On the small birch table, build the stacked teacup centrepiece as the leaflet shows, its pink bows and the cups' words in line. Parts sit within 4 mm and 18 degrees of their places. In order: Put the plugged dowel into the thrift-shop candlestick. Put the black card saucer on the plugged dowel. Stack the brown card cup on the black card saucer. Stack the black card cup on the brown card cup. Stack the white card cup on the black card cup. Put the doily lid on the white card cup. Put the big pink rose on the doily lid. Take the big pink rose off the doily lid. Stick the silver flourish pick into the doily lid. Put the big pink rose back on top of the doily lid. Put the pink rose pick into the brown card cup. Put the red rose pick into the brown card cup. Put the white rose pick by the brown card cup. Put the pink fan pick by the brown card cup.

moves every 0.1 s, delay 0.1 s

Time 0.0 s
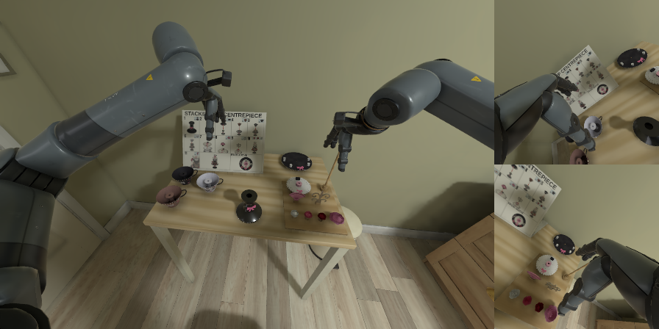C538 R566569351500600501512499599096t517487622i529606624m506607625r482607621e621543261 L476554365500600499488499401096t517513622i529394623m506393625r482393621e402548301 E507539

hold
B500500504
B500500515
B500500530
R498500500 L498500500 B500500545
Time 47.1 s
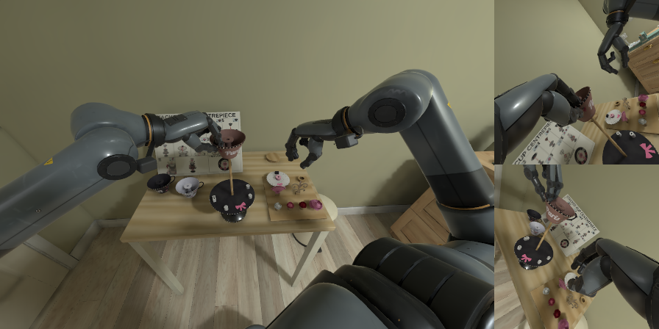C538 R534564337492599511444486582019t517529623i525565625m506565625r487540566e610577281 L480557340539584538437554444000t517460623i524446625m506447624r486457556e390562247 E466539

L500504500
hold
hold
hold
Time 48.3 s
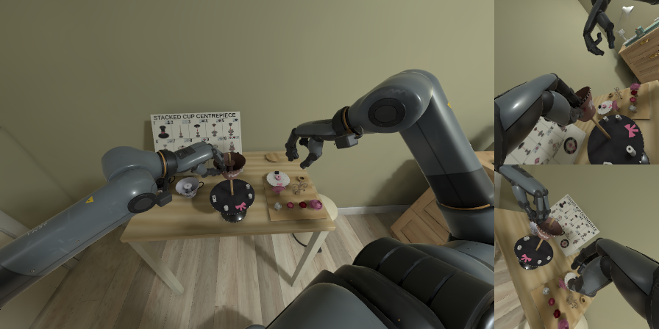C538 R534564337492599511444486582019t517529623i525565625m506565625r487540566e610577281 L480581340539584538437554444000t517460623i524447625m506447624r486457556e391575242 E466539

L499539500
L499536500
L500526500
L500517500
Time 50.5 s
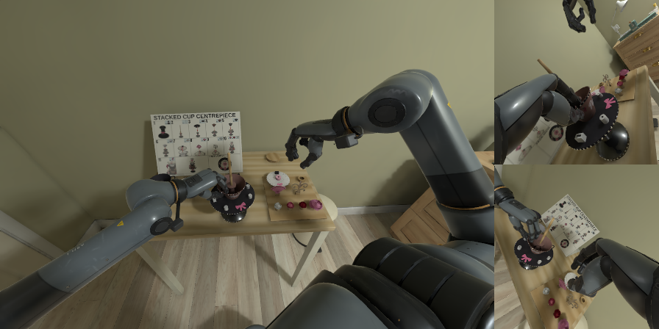C538 R534564337492599511444486582019t517529623i525565625m506565625r487540566e610577281 L480601341539585536436553445001t517463624i524445625m506445625r486457556e393583240 E466539

Lt500502499i500498499m500497499
Lt500507500i501492500m500493500r500502504
Li501493500r500503506
Lt500504501i500496500r500503507
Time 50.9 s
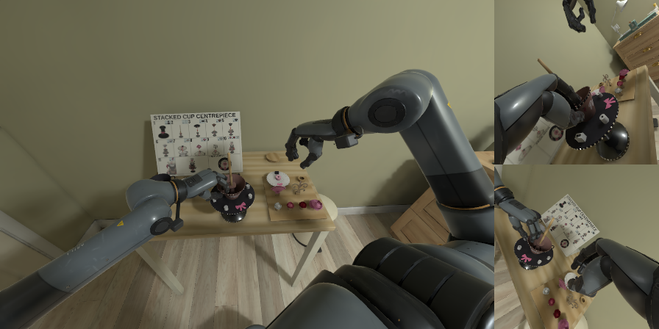C538 R534564337492599511444486582019t517529623i525565625m506565625r487540566e610577281 L480601341539585536436553444013t517468623i525438625m506439624r487459560e393583240 E466539

Lr500501506
Lr500500504
hold
Lr500500501
Lr500500501
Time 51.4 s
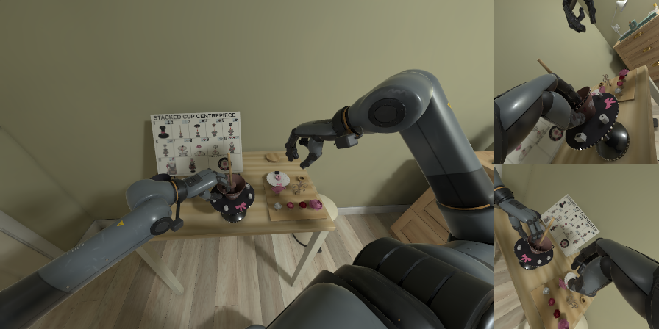C538 R534564337492599511444486582019t517529623i525565625m506565625r487540566e610577281 L480601341539585536436553445015t517469624i525438625m506438624r487460566e393583240 E466539

hold
L499498499
L498495498
L496490496
L494484494
L487484495
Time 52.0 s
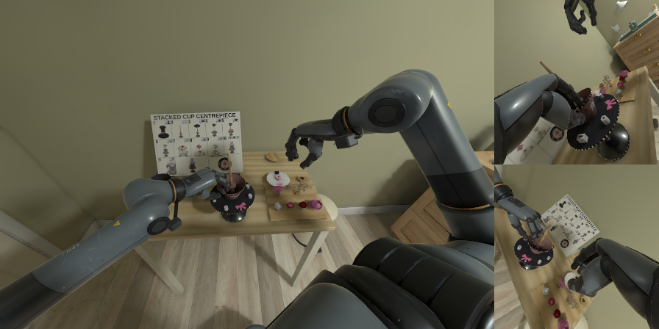C538 R534564337492599511444486582019t517529623i525565625m506565625r487540566e610577281 L479598340539585536436553445015t517469624i525438625m506438624r487460567e391581238 E466539

L477491500500498500500
L467501507499496499500
L459509512499495499500
L454512515500494500500t500501500i500499500m500499500
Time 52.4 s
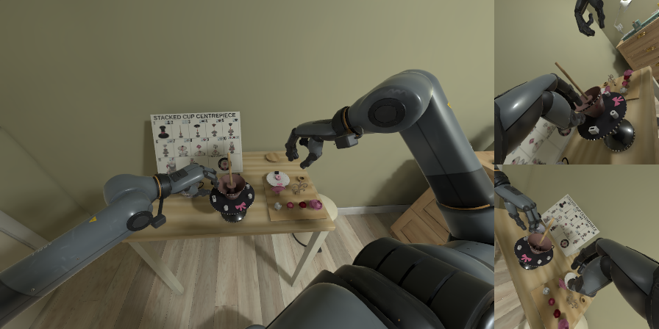C538 R534564337492599511444486582019t517529623i525565625m506565625r487540566e610577281 L468596341538585537438553442015t517469624i525438625m506438624r487460567e387577234 E466539

L454513515500493500500e494494491
L455513515499493500500
L454513515499494501500
L453514515500494501500i500499500m500499500
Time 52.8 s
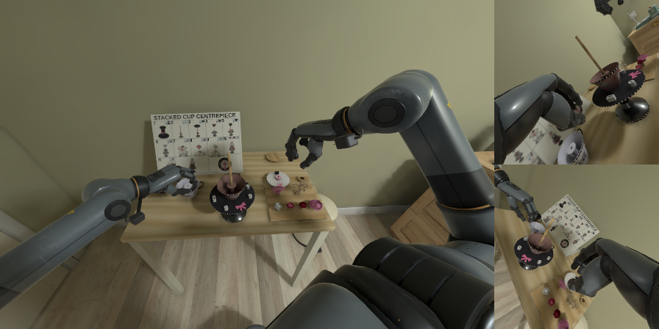C538 R534564337492599511444486582019t517529623i525565625m506565625r487540566e610577281 L447602348534585540445553436017t517470624i525437625m506437624r487460567e385576231 E466539

L454513515500493500500
L454513515499493500500t500501500
L454513515499494500500
L454513515500494501500i500499500m500499500
